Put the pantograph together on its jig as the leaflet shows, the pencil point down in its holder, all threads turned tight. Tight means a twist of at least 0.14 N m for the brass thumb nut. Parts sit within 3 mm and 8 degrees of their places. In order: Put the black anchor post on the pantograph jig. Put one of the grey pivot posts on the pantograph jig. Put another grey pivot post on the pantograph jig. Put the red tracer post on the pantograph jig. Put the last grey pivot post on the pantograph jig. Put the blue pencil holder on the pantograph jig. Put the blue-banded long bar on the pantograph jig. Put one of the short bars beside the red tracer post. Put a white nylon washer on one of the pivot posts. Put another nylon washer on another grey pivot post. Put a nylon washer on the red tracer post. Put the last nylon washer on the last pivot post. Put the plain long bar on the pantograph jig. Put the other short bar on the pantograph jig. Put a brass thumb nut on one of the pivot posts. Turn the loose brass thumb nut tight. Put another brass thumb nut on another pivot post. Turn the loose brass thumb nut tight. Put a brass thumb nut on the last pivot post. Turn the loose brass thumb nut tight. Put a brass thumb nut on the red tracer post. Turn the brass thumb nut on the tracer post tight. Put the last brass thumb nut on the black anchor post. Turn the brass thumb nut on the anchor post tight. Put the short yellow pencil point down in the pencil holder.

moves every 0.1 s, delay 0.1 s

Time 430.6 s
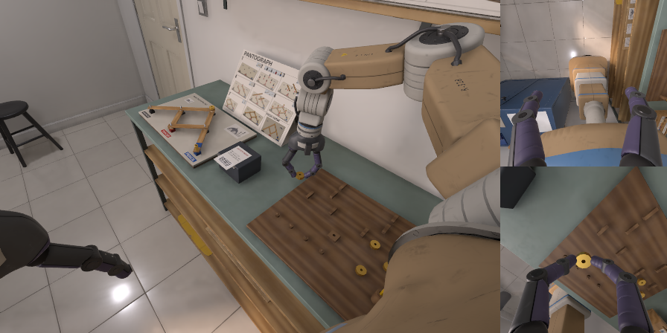C542 R533625377499600500600501509019t500482646i500518646e568534342 L446573268500600499576500565126t500575646i500426647e410497228 E460542

R493497499501476500500
R497498499500487500500
R499498498t500508497i500487495
Rt500505498i500492497
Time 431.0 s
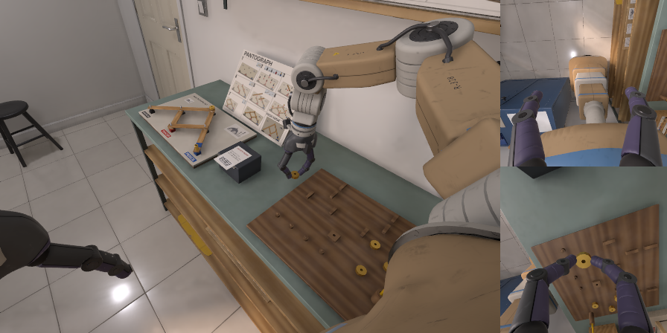C542 R530625377499600500592501538019t500482646i500518646e566533343 L446573268500600499576500565126t500575646i500426647e410497228 E460542

Rt500504498i500493498
hold
Ri500493498
hold
